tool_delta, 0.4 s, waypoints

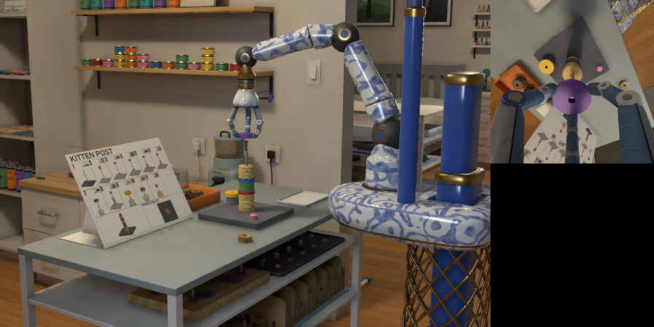R 4 330 2261, 0 100 1, -13 1 -99, 50, tips 0 -33 147, 29 16 146, -29 16 146. Base. Camera 620, 0 19 98, 100 0 0

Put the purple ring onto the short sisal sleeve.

R499500511499501500485t500510497i489493497m510493496 B500500500
